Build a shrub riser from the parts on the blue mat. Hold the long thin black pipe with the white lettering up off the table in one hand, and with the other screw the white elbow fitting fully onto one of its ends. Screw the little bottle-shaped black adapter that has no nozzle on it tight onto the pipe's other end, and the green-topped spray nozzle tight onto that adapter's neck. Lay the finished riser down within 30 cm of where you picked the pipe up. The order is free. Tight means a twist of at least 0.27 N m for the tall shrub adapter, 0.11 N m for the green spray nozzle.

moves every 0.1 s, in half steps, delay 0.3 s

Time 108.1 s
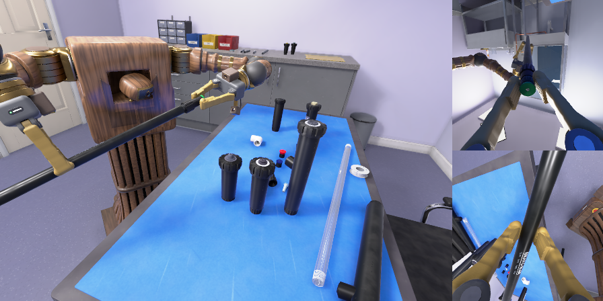C530 R427563335542590490442535574020e336540366 L482545387428521434568502427018e532542500

L501496506393530403500e490548470
L501496506394530404500
L501496506404528411500
L502498504417524424500
L502498504432518437500
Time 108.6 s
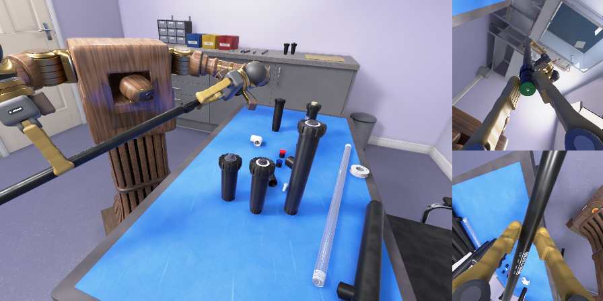C530 R427562335542590490442535574020e336541366 L482545387428521434524418448018e531550499

L502498504445514449500e489532474
L502496504459512462500
L501496506469508472500
L502496504480506483500
hold
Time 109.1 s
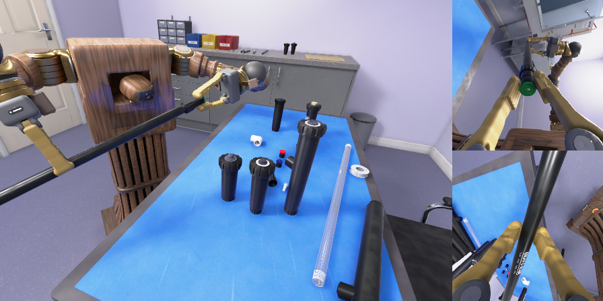C530 R427562335542590489442535574020e336541366 L482545387428521434481402490018e530555498

hold
L499496504497500498500
hold
L501496506
L502498504498500499540
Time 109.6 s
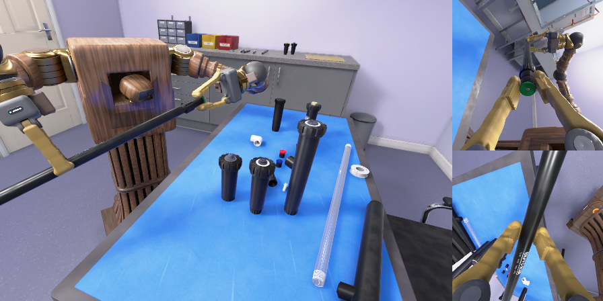C530 R427563335542590489442535574020e336541366 L482545387427521434474404499018e530556497

L502498504498500499540
L502496504498500499540
L498498503498500499529
L498498503
hold
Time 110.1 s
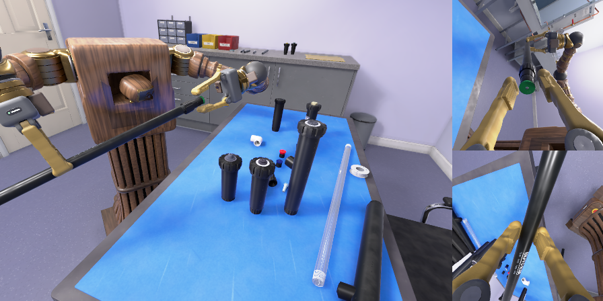C530 R426563335541591490442535574020e336541366 L483545387428521434473404499040e530556497

hold
L499496504
L506496509
L514494518
L529496531504498498500
R498496503499498502500 L544502548512494494500
R499490504495494504500 L561514563526490489500
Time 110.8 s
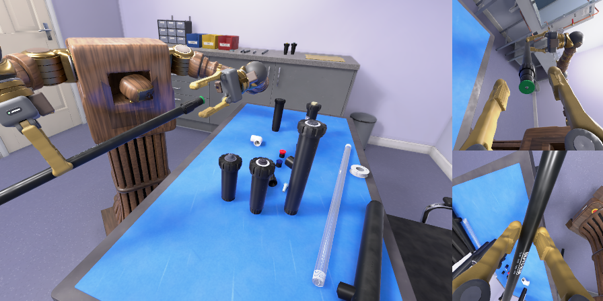C530 R426563335541591490442535574020e336541366 L483545387428521434473404500060e530556498

R498480506488486506500 L573532576539484484500
R498466509479476512500 L580548587553480479500e507460548
R499452512468464519500 L585564593563476475500
R500440513462454524500 L587572597569474471500
R502434514457446528500 L588576600573472469500
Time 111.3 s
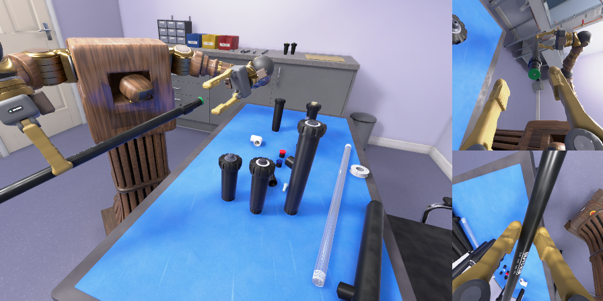C530 R426562335540591489439535571020e337540366 L492547396432531434469406488060e531551508

R500430513455444531500 L586576602572472466500
R499428514455442531500 L585576603571472465500
R500432513455440531500 L587576604570472462500e501490488
R500440513457438531500 L587574604567474460500
R500454510463436530500 L586574602564474458500
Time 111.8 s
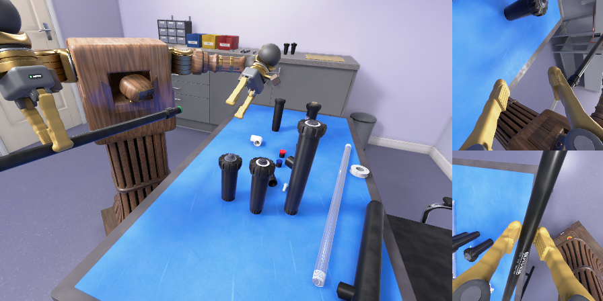C530 R427551336530592476415537538020e341532366 L510561415453570447459429442060e532542520

R500470507470432530500e524488501 L586576596559476457500
R500482507475430531500 L576576586551480458500
R499492504477428531500 L562574571541486465500
R499496504479428532500 L543564549529490474500
R498496503479428532500 L525550531518494483500
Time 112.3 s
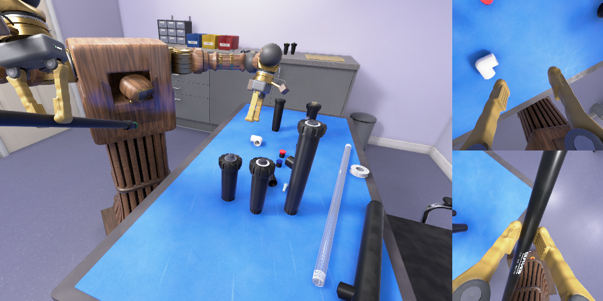C530 R427540338524589461403518482020e344523367 L529578437486597483461478411060e531539523

R498496503479428532500 L511532516
R498498503480428530500
R499502504479428532500e514504498 L500506503
R500508507477428531500
R503516510471430529500
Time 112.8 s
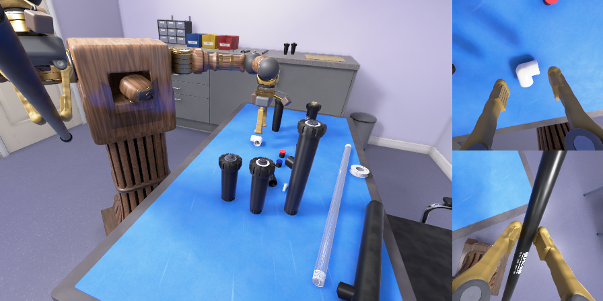C530 R427540338524588460424492435020e343521367 L536589445501600499465499406060e531540523

R505528514467432525500
R507536518462432524500e494530495
R507544520461432523500
R509544522458432523500
R509542522458434523500
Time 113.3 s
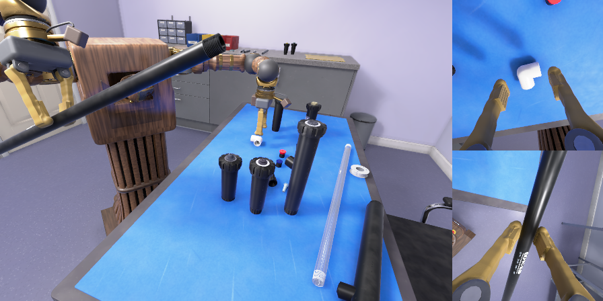C530 R428543339527586456468465412020e340523367 L537590445501600499465499406060e531540523

R507540520459438522500
R508534519461444519500 L498498503
R505526516468454516500
R503518512476466512500
R501510508485478506500
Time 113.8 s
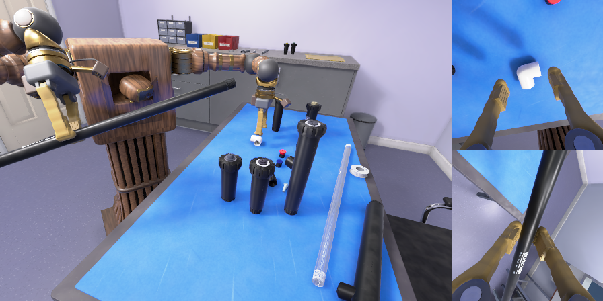C530 R430552343537576447516438423020e334528368 L537590445501600499465499406060e531541523

hold
R499500504497496500500
hold
hold
hold
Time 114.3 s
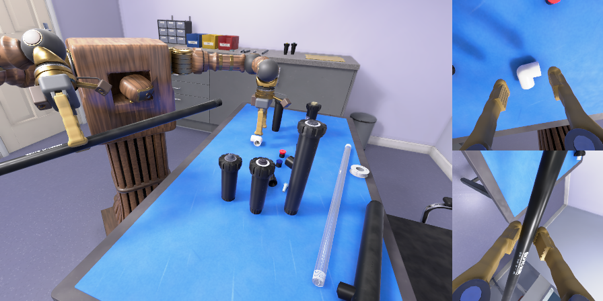C530 R431556344543571445535430437020e332529368 L537590445501600499465499406060e531540523

L496506502
L496518502502500501500
R499496504498498499500 L493536502
L493550502
L495556504502500501500
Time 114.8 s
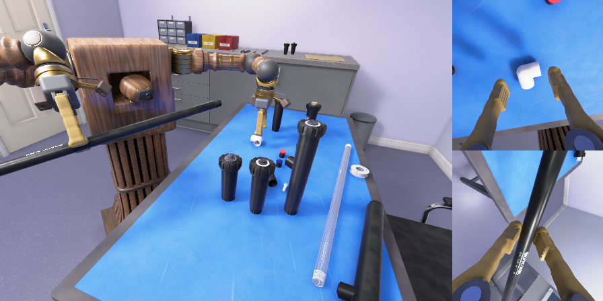C530 R431556344543571445535430437020e332529368 L536591445501600499465499406060e531541523

L495550504e503526470
L498538503
L498524503
L499512502
hold
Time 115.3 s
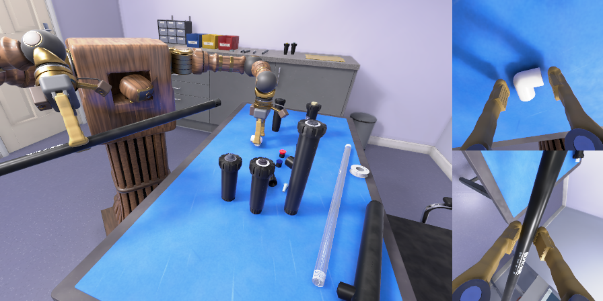C530 R431556344544571445535430438020e332529368 L536600445500600501465501407060e531543523

hold
hold
hold
L498498503500500500460
L498498503500500500460
L498498503500500500460
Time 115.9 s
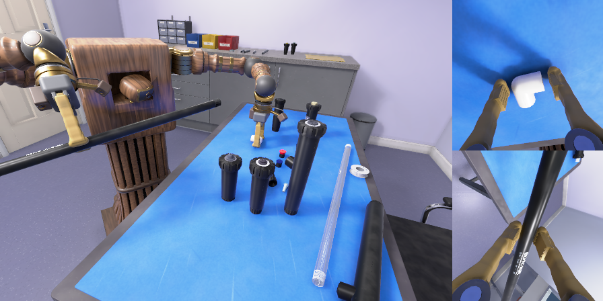C530 R431556344544571445535430438020e331529368 L536603445500600500465500406060e531544523

L499498502500500500460
L500498503500500500490
L500498503500500500490
L498498503500500500490
L498498503
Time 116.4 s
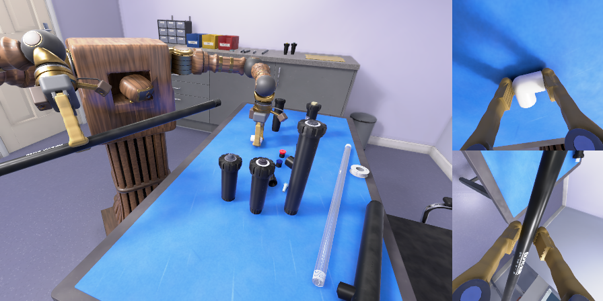C530 R431556344544571445535430438020e331529368 L536603445500600501465501406043e531544523

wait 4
L499492502
L499482502
L496464499496498502500
L489448494494496505500
L479428482489488514500
L467414468487480525500
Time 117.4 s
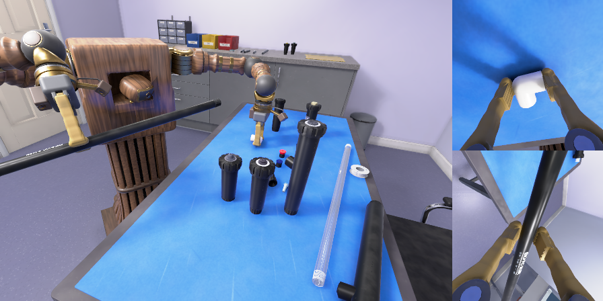C530 R431556344544571445535430438020e331529368 L536602445500600501465501406042e531544523

L451406449482466541500
L440404433479454552500e506498445
L434408418483440560500e507504430
L434410408491432558500
L440410403507428548500
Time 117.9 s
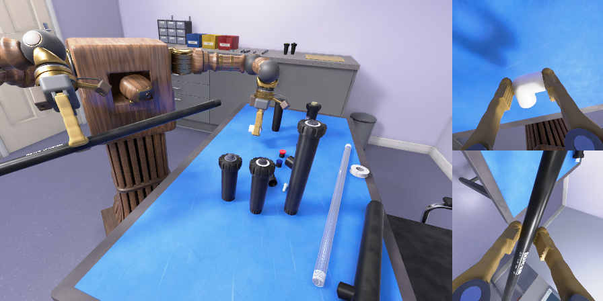C530 R431556344544571445535430438020e332529368 L530586439485599491478488403042e532540521

L448408402520430530500
L459402407534436505500
L467402413546442482500
L474400421553452459500e448396312
Re516512495 L476402428555462446500e419370313
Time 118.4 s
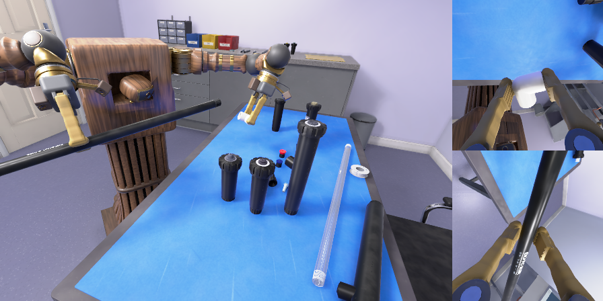C530 R431556344544571444535430438020e332529368 L519568420462590479529489405042e532536504

L475414439548474446500e406374335
R498498503 L474430451537482450500e401394364
L475454467523490465500e418430402
L477476478513494480500e440462430
hold
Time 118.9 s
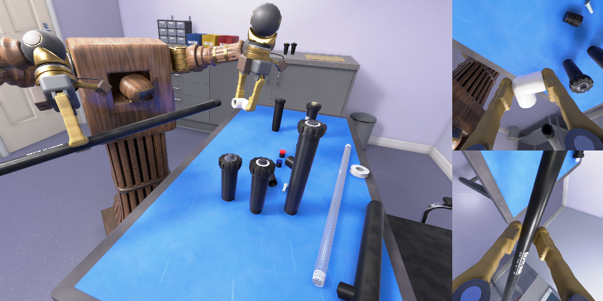C530 R431556344543571444535430438020e332530368 L514551405488599502553508416042e523518479

hold
L496498502
hold
hold
hold
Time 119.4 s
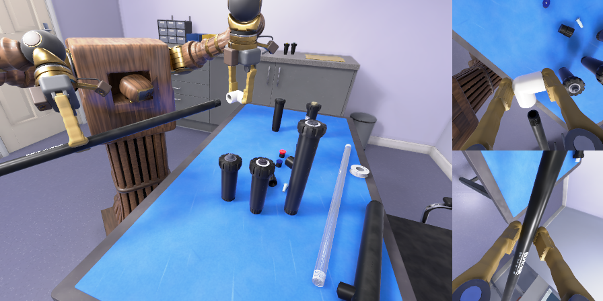C530 R431556344544571445535430438020e332530368 L510546400503599513559508420042e514507469

L490500503498494499500
L483502500498486499500e482500474
L472502497497476498500e478492476
L465502497497468498500e475484477
L467500498496468499500e475486477
L471502499496474499500e478490476
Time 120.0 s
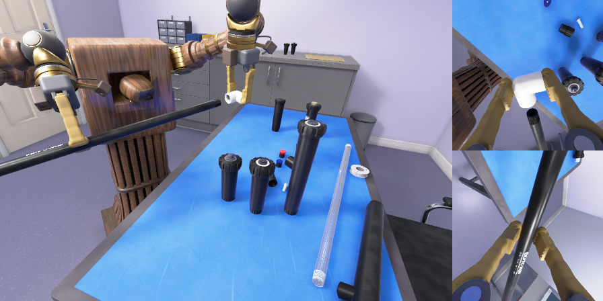C530 R431556344544571445535430438020e332530368 L509546399503599512564508423042e513506469

L478502496497484500500e477496473
L482500497e477498471
L485500496e478500469
L490500497e478502469
L495500496
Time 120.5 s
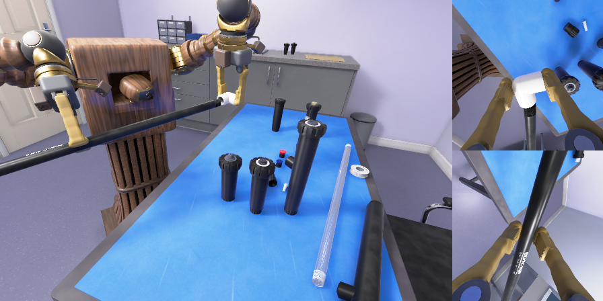C530 R431556344544571445535430438020e332530368 L504547398502599511575506434042e511502469

L499500494
L502500494500506500500
R498496503499500502500 L503500492499512502500
L503500492500522503500
L500500493500528503500
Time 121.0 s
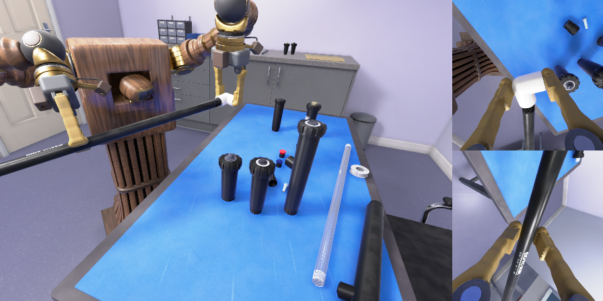C530 R431556344544571445535430438020e332530368 L503547396502599511575506434042e509500468

R499498504 L498500493500532503500
L494500495500530503500
L488500496500524503500
L484500498500516503500
R498498503499498502500 L486500502
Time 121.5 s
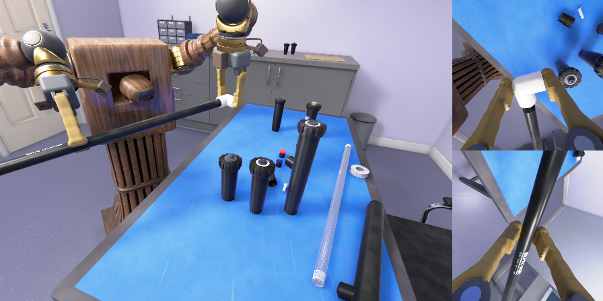C530 R431556344543571444535430438020e332530368 L503547394502599511564507423042e508500466

hold
hold
hold
L492498501496504499500
L492498501489504494500
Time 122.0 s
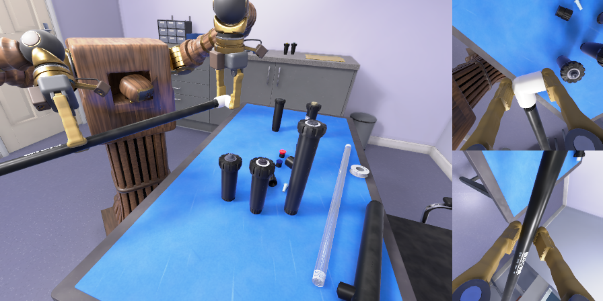C530 R430556344543571444536430438020e331530368 L502547393502599511557508419042e507500465

L494496501478506486500
L494494501468508479500e515498521
L496494499457508471500
L496492499449510465500
L494492498444510461500e525492551
L493490500443510460500e523496547
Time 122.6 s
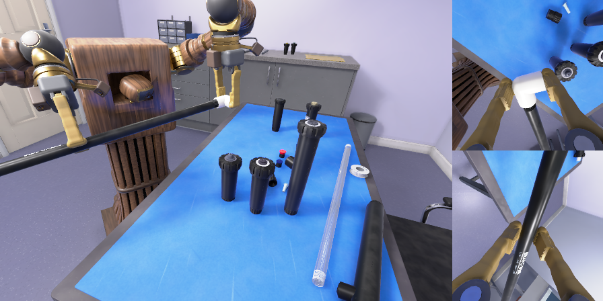C530 R430556344543571445536430438020e331530368 L502547393510599499556494417042e509499469

L492492501447510463500
L492492501455510469500
L490492503467508478500
L490494503476508485500
hold
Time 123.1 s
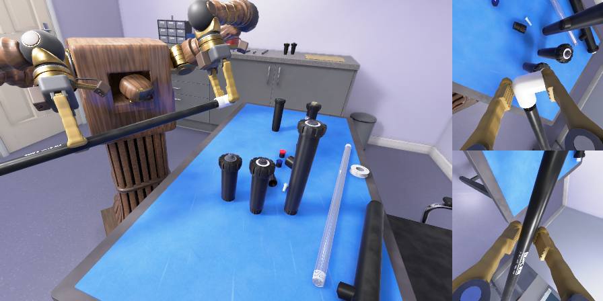C530 R430556344543571445536430438020e331530368 L502546392536585461543447427042e515495484

L492498501
hold
hold
L492498501500504500528
hold
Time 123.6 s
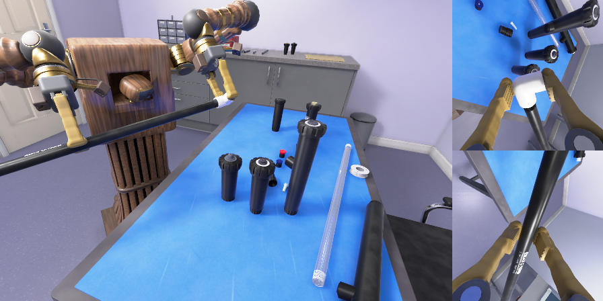C530 R430556344543571444536430438020e331530368 L502546392541577452538437432042e515494487

hold
hold
hold
R499496504501500498500
hold
hold
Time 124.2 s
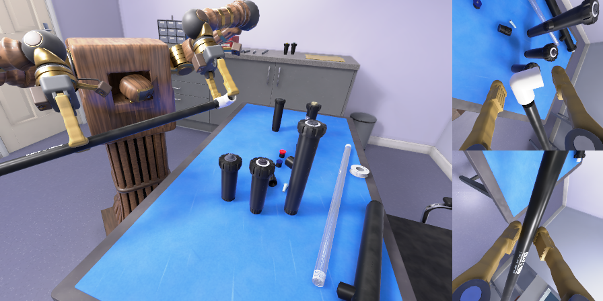C530 R431556344543571444536430439020e332530368 L501546392540577451537437431070e515494487

R498496503501502498500
L495494506
L493488510
L488476519499496502500
L484468525495490506500
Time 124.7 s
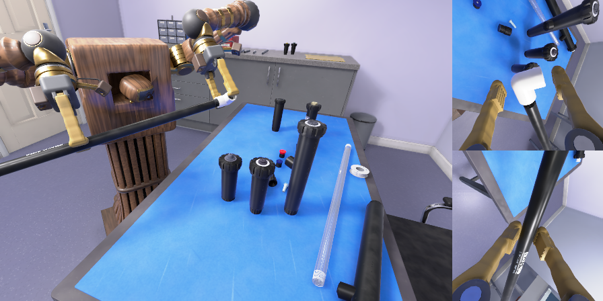C530 R431556344543571444536430438020e332530368 L501546392540577451537437431070e515494487

L485466531490476517500
L488470533482462531500e508508506
L497480530474442545500e515518506
L504490528465428557500e521526508
L508500523461418566500e521528508
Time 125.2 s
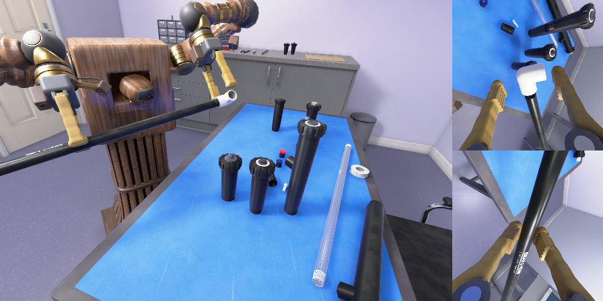C530 R431556344543571444535430438020e332530368 L499540396539578452549438439070e515492491

L507500518459412569500e522530511
L506500515458410573500
L506498512460410575500
L506498509460412577500
L505496506460414577500e522534511
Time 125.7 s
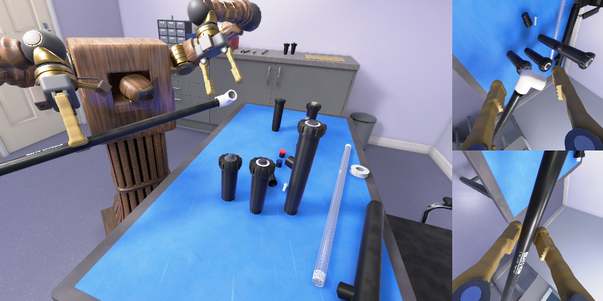C530 R431556344543571445535430438020e332530368 L500540400532581450589456486070e518495495

L502496504463416580500e523536509
L502496501464418583500
L500496500466420587500
L500496497467422588500
L500496497469424592500e519542512
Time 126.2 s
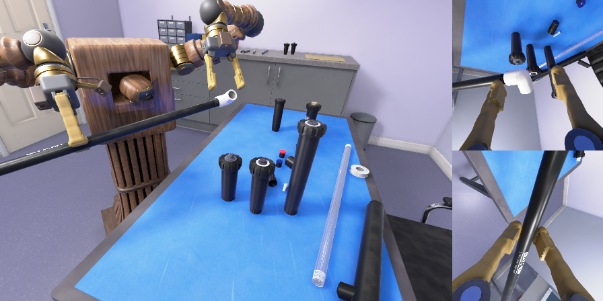C530 R431556344543571444535430438020e332530368 L502539401519580443583518553070e523501503

L501494496472428594500
L501496496476432599500
L502496494479436602500
L500498493483442607500
L500498493486446609500e517552510
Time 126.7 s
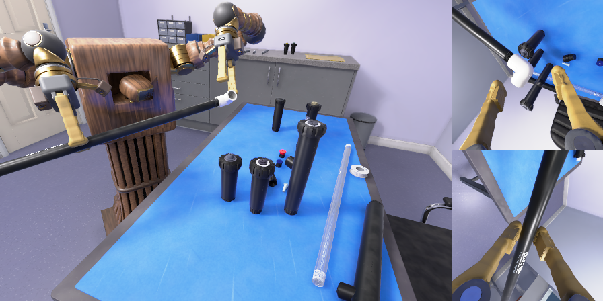C530 R431556344543571445535430438020e332530368 L502539400503575434527563573070e526507508

L502500494492454611500
L502502497498460613500
L502504497504468615500
L504506498510474617500
L506508499517482618500e512558477
